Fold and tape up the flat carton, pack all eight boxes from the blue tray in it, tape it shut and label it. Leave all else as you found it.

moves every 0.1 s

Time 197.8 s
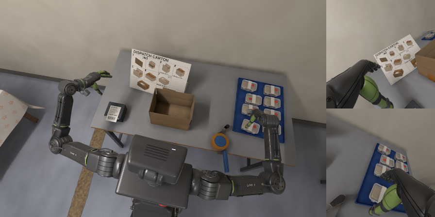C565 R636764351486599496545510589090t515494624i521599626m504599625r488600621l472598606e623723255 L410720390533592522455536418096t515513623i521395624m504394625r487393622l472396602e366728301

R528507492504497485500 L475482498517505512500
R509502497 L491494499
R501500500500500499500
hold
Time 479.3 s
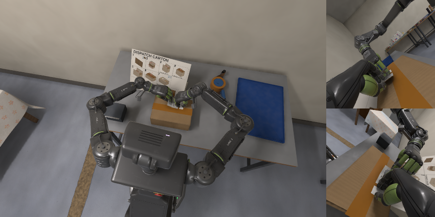C565 R527765377510599495402510517013t515532625i521560625m504561625r488562621l472564610e595708321 L508760385555582487422557526009t516466624i521441625m504442625r487445620l471442610e404727355

Rm500504502 Lt499511500i500494500r500490501l502493500
R501505498 Lt499509500r500493501l501495499
L497499500500500501500
L494499501501500503500
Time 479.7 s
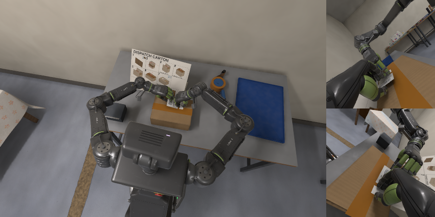C565 R527765377510599495402510518014t515532625i521561625m504561625r488562621l472564610e595708321 L507760385554583487421556526024t515476624i521437625m504437625r488436621l472435609e404727355

L492500501501500504500t500496501
Ri500505502 L491499501501500504500t500494501
L488498501500500502500
L484497502500500497500
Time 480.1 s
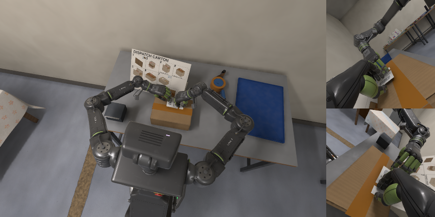C565 R527765377510599495402510518014t515532625i521561626m504561625r488562621l472564610e595708321 L502759386551585488419552526019t515471625i521437625m504437625r487436621l472434609e401724355

L478494503499500493500
L471490505498500490500
L464485506498500488500
L459483507497500487500
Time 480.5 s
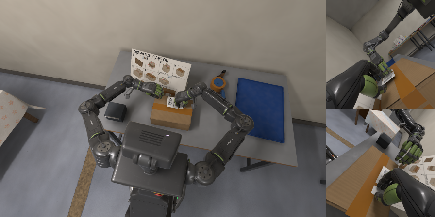C565 R527765377510599495402510518014t515532625i521561626m504561625r488562621l472564610e595708321 L489754388564576486428565524018t515470625i521437625m504437625r488436621l472434609e393727350

Ri500506501 L457480507497500488500t500511500i500488500m500488500r500488500l500488500
L458477507498500490500t500523500i500476500m500481500r500481501l500477500
Rm499504502 L460473507499501493500t500529500i500471500m500476501r500473501l499475499
L462471507m500480500r500480500l501485498
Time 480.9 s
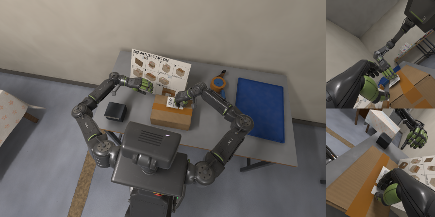C565 R527765377510599495402510518014t515532625i521561625m504561625r488562621l472564610e595708321 L471744392573566484438575523067t515495625i521410626m504415626r487413623l471410609e386727344

Ri501506502 L464469506r500488499
L464468506m500494499l501496498
L472476505
L487488502l500498499
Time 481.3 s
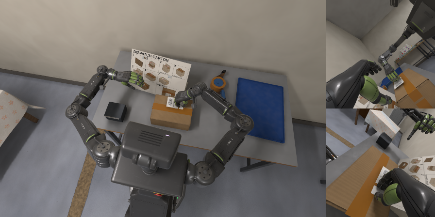C565 R527765377510599495402510518014t515532625i521561626m504561625r488562621l472564610e595708321 L457733394573566484437575523080t515501625i521406626m504406625r487405621l472405607e381721343

Rm500504502 Ll500501501
hold
Ll500500501
Ri500507501 Ll500499500
R501506498m500505502
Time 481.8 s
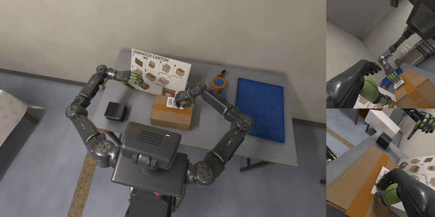C565 R527765377510599495402510518014t515532625i521561625m504561625r488562621l472564610e595708321 L457733394573566484437574523080t515501625i521406626m504406625r487405621l472406607e381720343

L502499499
hold
hold
R501505498
hold
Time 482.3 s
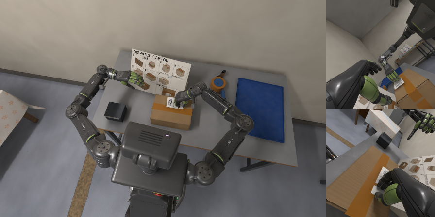C565 R527765377510599495402510518014t515532625i521562625m504561625r488562621l472564610e595708321 L458733394573566484437574523080t515501625i521406626m504406625r487405621l472405607e381721343

R499505498
R489505500
R477506502499500500500
R470506503
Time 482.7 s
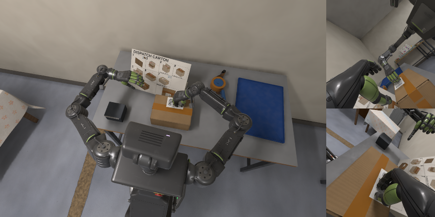C565 R523765378510599495402510518012t515532625i521560624m504560625r488562621l472564610e592709323 L458733394573567484437574523080t515501625i521406626m504406625r487405621l472405607e381721343

R469506504499501500500e479501516
R470506505i501509503m500508503e478499516
R475505508
R487505514i501509503
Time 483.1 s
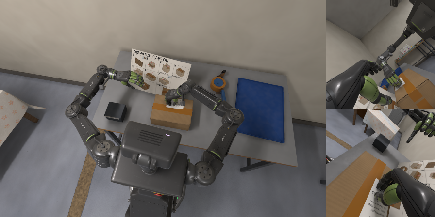C565 R511765381509599494402510519012t515532625i521559625m504560624r488562621l472564610e584708330 L458733394573566483437574523080t515501625i521406626m504406625r487405621l472405607e381720343

R500505520m500508504
R513506516i500509502m500507503
R522507507
R531508500
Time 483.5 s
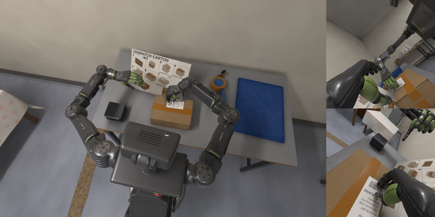C565 R513764387508600495402509518020t515532625i522569627m505566627r488562621l472564610e582709331 L457733394573566484437575523080t515501625i521406626m504406625r487405621l472405607e381720343

R535509496i499499500m499501501
R536509493i499494499m499498500e517500489
R536509491i499491499m500496500
R533509489i499489498m500496500
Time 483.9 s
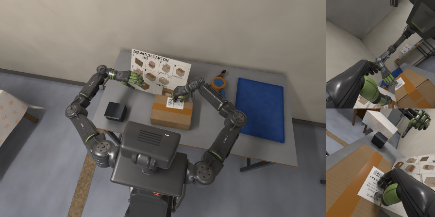C565 R525764386507600495402508519021t515532625i521571628m504566627r488562621l472564610e590709325 L458733394573566484437574523080t515501625i521406626m504406625r487405621l472405607e381720343

R528509487i500488498m500496499
R517509480i500489497
R505507474i500494498m500499500
R501506479498500498500
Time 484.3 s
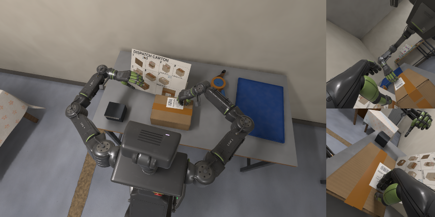C565 R532765379509600495402509519011t515532625i521558624m504559624r488562621l472564610e597709319 L458733395573566483437574523080t515501625i521406626m504406625r487405621l472405607e381720343

hold
Ri500501501m500504502
Ri501503501
R501501496t500495500i501509501m500511502r500506500l500505500 Lt500506500i500494500m500493500r500493500l500494497
